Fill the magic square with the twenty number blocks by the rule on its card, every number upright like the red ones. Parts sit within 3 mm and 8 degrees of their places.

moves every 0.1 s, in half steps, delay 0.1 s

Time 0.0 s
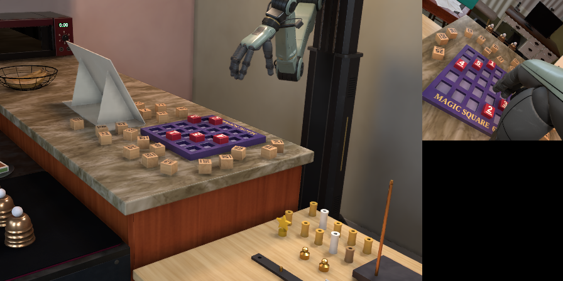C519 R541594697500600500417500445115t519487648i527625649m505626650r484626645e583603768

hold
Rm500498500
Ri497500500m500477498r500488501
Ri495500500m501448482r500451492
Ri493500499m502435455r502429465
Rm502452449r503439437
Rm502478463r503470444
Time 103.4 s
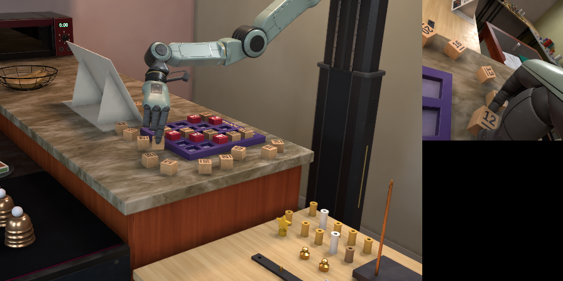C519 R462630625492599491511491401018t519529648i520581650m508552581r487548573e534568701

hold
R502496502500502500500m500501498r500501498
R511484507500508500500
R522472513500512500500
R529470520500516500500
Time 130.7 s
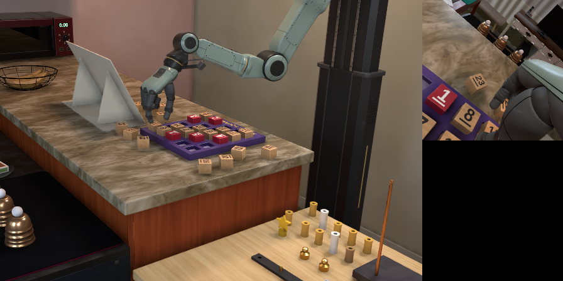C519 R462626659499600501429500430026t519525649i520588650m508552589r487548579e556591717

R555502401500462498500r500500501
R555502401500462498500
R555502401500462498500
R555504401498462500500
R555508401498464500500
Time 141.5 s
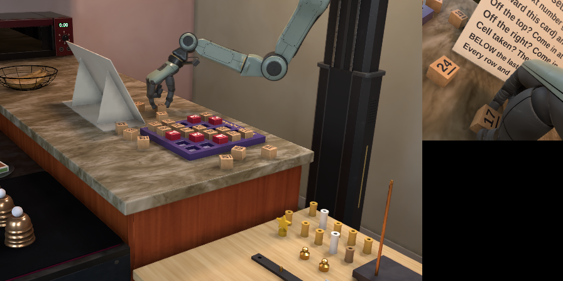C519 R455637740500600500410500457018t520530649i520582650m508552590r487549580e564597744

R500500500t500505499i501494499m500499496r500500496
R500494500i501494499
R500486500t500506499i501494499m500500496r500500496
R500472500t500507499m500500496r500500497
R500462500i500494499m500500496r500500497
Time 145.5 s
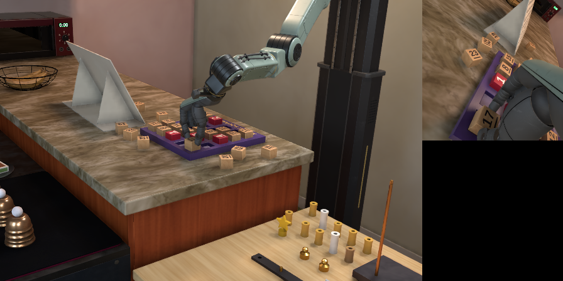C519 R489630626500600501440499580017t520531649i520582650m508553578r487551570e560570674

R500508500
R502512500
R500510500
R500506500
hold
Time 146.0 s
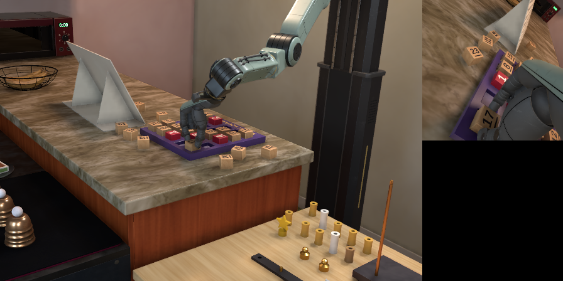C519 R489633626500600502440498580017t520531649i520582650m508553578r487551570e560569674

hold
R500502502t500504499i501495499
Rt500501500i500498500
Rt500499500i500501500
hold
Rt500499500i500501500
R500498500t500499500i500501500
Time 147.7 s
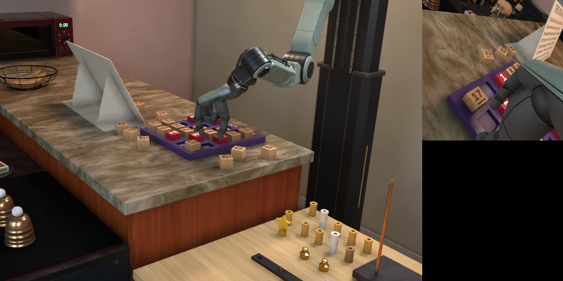C519 R506626627498600501409498542026t519525649i519588650m508552589r487549580e577590690

R571508502500444498500
R571508502500444498500
R571508502500442498500
R571508502500442498500
R571508502500442498500
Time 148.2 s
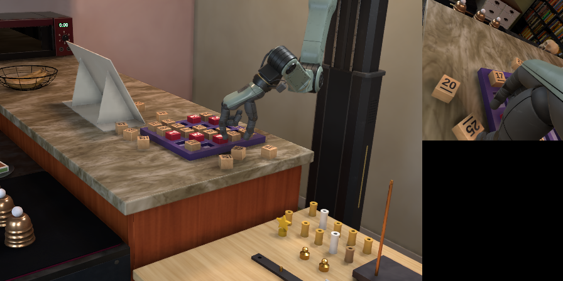C519 R526628627499600501401499488026t519525649i519588650m508552590r487549580e590600708

R571508502500442498500
R569508502498444498500
R567508503498446498500
R561508502500450498500
R544508500500464498500
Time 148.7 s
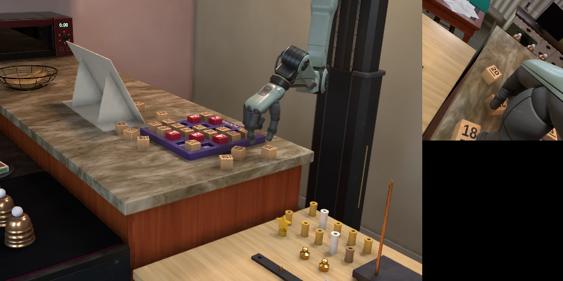C519 R544630628499600500420499440026t519525649i519588650m508552590r487549580e598604723

R524508501500478498500
R510506501
R502502500500498498500
hold
hold
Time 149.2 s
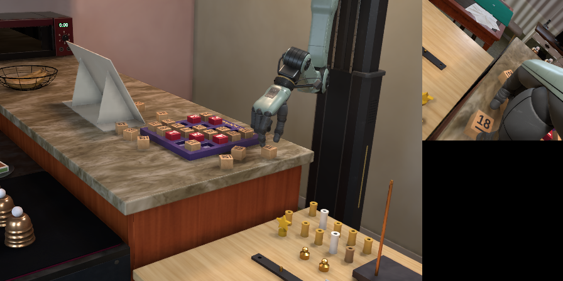C519 R548631628500600500426500432026t519525649i519588650m508552590r487549580e599605726

R500518500t500503500i500496500
R500534500t500505500i500493500
R500530500t500505500i501493500
Rt500505500i501493500
R500502500t500499500
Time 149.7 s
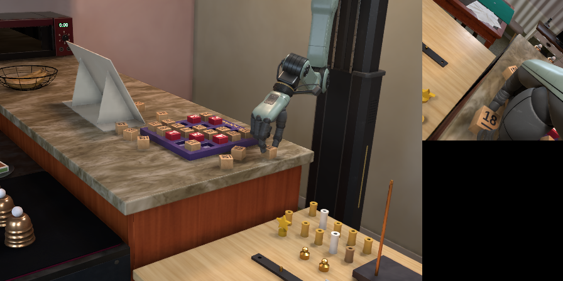C519 R548636628500600500426500432018t519529649i520582651m508552590r487549580e599605727

Rt500503499i500495499m500501499r500500499
Rt501506499i501492498m500500496r500500496
Rt501508498i501494498
R500494500t501509499i501493499m500500496r500500496
R500486500t501508499m500500496r500500497
R498472500m500500496r500500497
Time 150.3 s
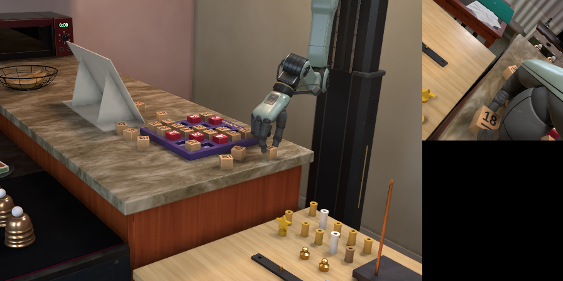C519 R548635628500600500426500432018t520530649i520580651m508552585r487549575e599605727

R500464500i501492498m500500496r500500497
R500474500m500500496r500501497
hold
Rm500501497r500501498
hold
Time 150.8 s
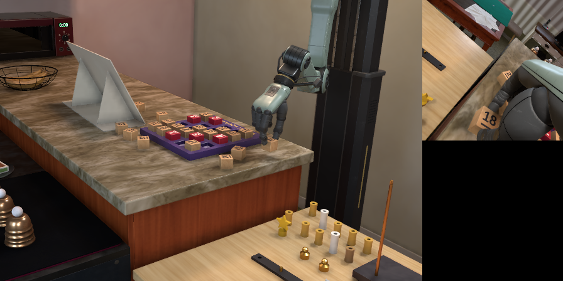C519 R548630628500600500426500432018t520529649i520580650m508552580r487549571e599605725

R498496502r500501498
R492482515500502500500
R482466533
R466462559500504500500
R451466584500506500500
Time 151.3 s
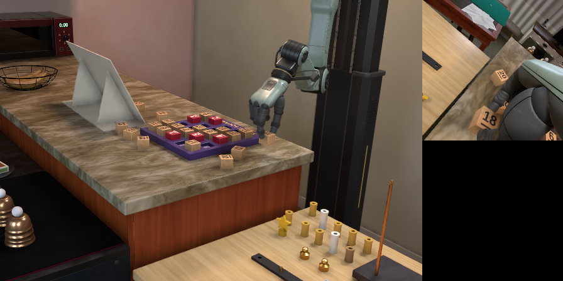C519 R543624635500600500425500434018t520529649i520580650m508553578r487551569e599605727

R443478597500506500500
R442488601502506500500
R442500601502508500500
R445510597502508500500
R457520579
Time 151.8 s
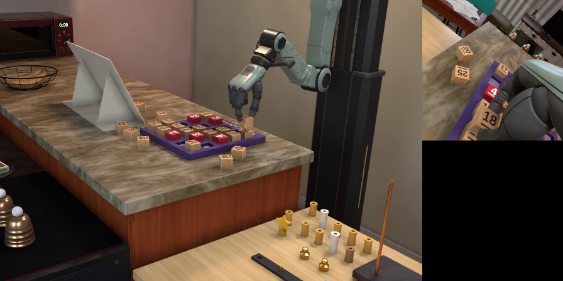C519 R528622662501600499421500439018t520529649i520580650m508553578r487551569e603606737

R469528555500504502500
R484536529
R495536509
R500524500502500500500
hold
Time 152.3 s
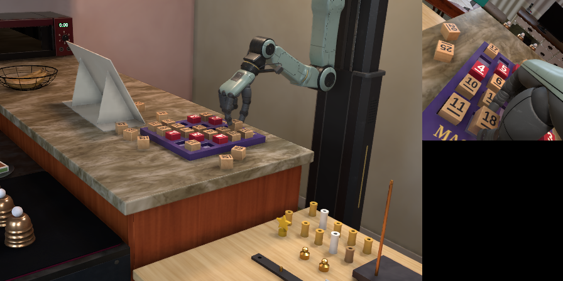C519 R523629670500600500420500440018t520529649i520580650m508553578r487551569e607606740

hold
hold
R500500500
R500502500
R500506500
R500510500
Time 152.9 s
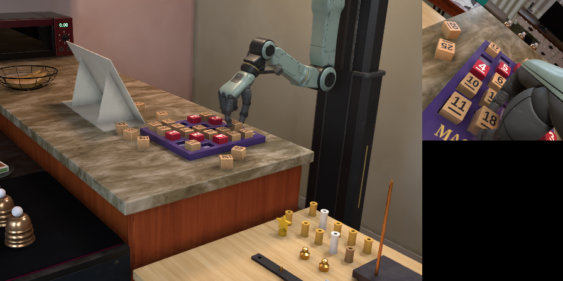C519 R523630670500600500420500440018t520529649i520580650m508553578r487551569e607606740

R500508500
R500504500
hold
hold
hold
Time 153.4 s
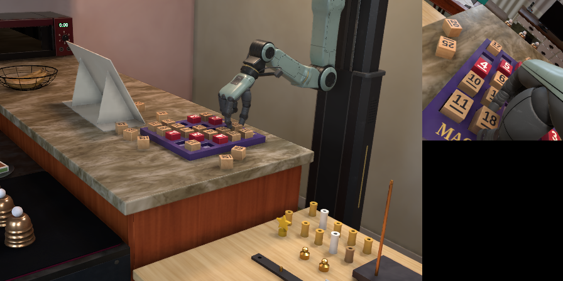C519 R523632670501600500420500440018t520529649i520580650m508553578r487551569e608605741

R498500500t500504499i500496499
R500502500t500501500i500499500
Rt500499500i500501500
R502500502t500499500
R505500503t500499500i500501500
R505498503t500499500i500501500
R505494503t500495500i499505500m500500501r500500501
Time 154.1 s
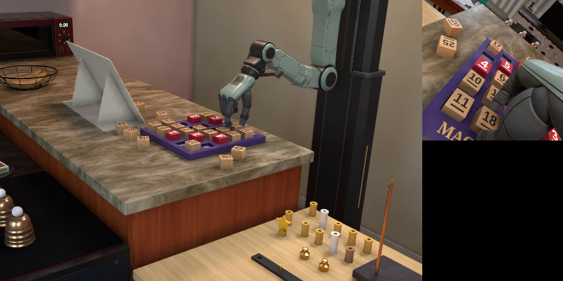C519 R524632670500600500420500440021t520528649i520582651m508553578r487551569e608605741

R501486504i499506500m500499506r500498505
R490474501t500498500m500500507r500498507
R474464500502500502500m499500507r500498508
R441474500506504503500m499500506r500500506
R411492502511506505500m500499504r500500504
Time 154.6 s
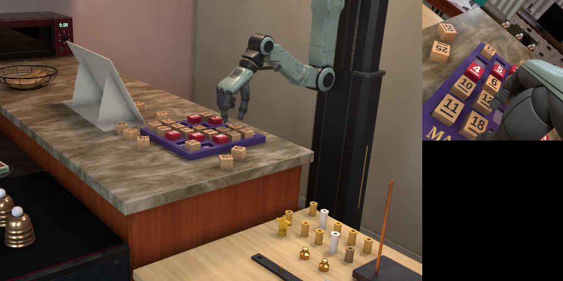C519 R518625671499600502419500441027t520524649i519588651m508553586r487548577e602606737

R391500503515508506500i500499499m500500503
R383500502515508506500m500500502
R379500503515508508500
R379500503515508508500
R379500503515508508500
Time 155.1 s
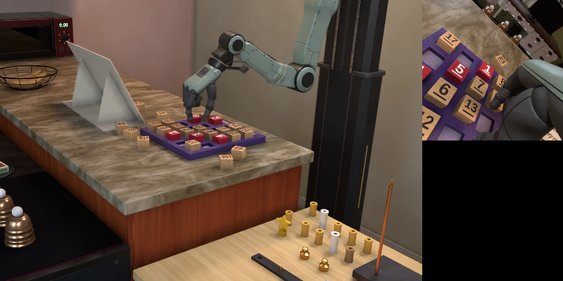C519 R486626672495599516415504447026t520525649i519588650m508552589r487548579e580602723

R379500503515508508500
R379502503515508508500
R379502503515508508500
R385500502515508506500
R393500501515506506500
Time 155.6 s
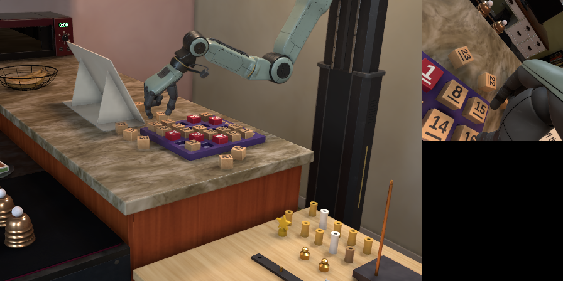C519 R453626674493595531411508455026t520525649i519588650m508552589r487548579e556590712

R405506501513504506500
R419514501509504507500
R428518502509504507500
R437520501507504505500
R451524499505502503500
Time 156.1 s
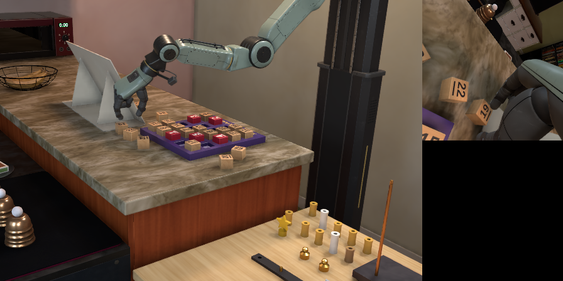C519 R431629675492591540409509460026t520525649i519588650m508552589r487548579e539575706

R470520500505500503500
R488510500
hold
hold
hold
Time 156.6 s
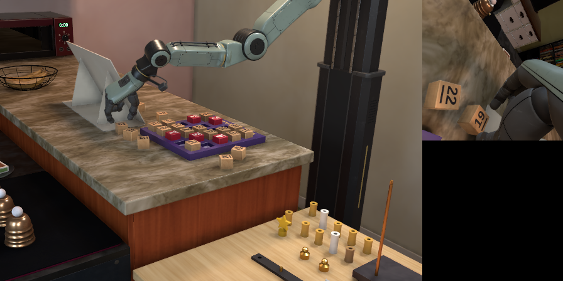C519 R427631675490590542409509460026t520525649i519588650m508552589r487548579e535571704

hold
hold
R500502500
hold
hold
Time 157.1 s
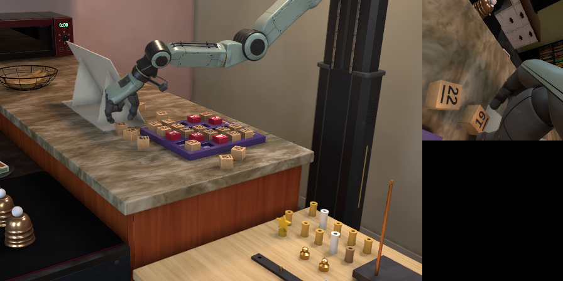C519 R427632675490590542409509460026t520525649i519588650m508552589r487548579e535571704

R500502498t500501500
R502518498t500505499i500497500
R502532500t500506499i500496500
R502526500t500505500i500496500
R500510500t500503500i500496500
R500502500t500503500i501496500
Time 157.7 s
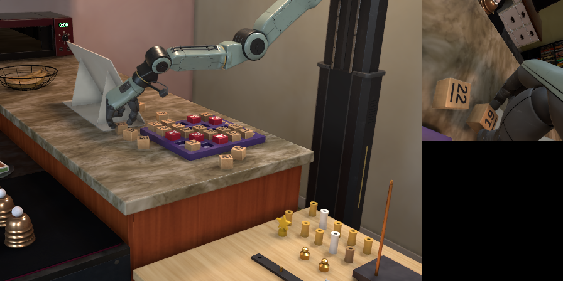C519 R427637674490590542409509460020t520530648i520585650m508552589r487548579e535571704

Rt500499500i501496500
Rt500502500i500498500
Rt500506499i500495499m500500497r500500497
R500496500t501507499m500500496r500500496
R500486500t501508499i501494499
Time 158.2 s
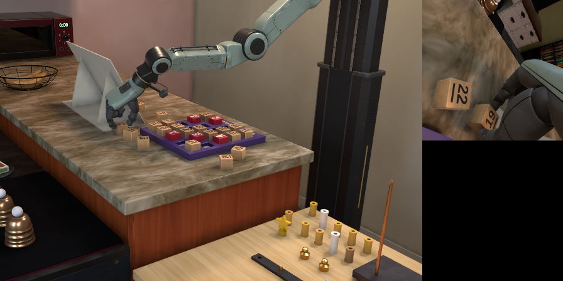C519 R427637674490590542409509460018t519530649i520583650m508552589r487548579e535571704

R500472500t501507499m500500496r500500497
R500464500m500500496r500500497
R502474500m500500496r500500497
Rm500500496r500500497
hold
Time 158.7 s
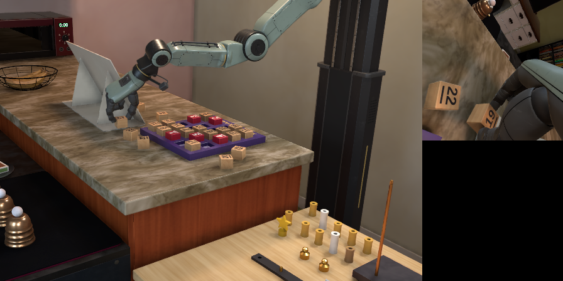C519 R427631674490590542409509460017t520532649i520583650m508552582r487549573e536572704

Rm500501497r500501498
hold
hold
R500498500r500502499
hold
R500498500
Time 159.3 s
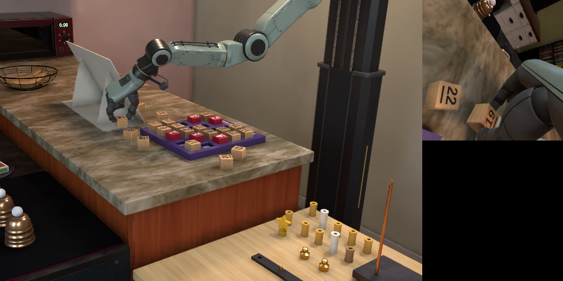C519 R427630674490590542409509460017t520532649i520583650m508553578r487550570e536571704

hold
hold
R513488494500510500500
R528476484500522500500
R552456468500540500500
R573440459500558500500
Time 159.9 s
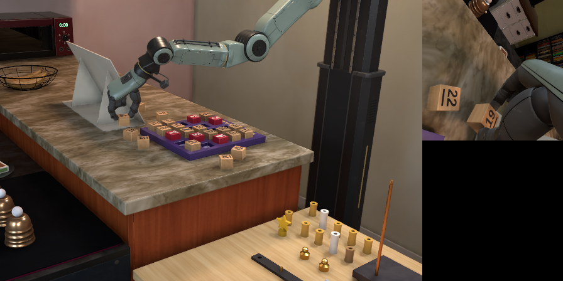C519 R432627672495590543405509471017t520532649i520583650m508553578r487551570e538572700

R584432454502566500500
R581434456502564500500
R562448467502548500500
R539468478502532498500
R519486491502516498500
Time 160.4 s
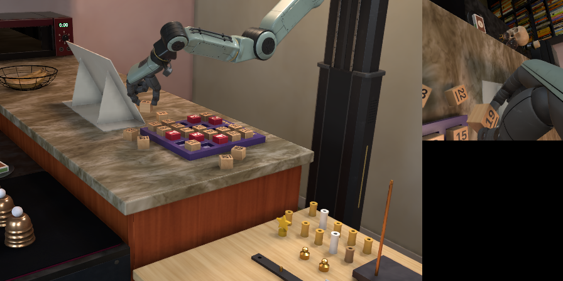C519 R452612662515591539403507521017t520532649i520583650m508553578r487551570e541566688

R504494497
hold
R500498500502500498500
hold
hold
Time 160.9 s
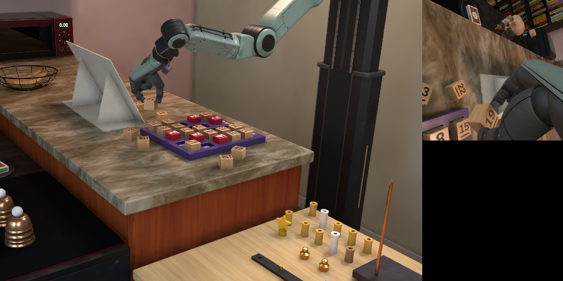C519 R453610661518590540404508526017t520532649i520583650m508553578r487551570e540565687

B499500500
B492500500
B479500500
B466500500
R509492507498500502500 B456500500
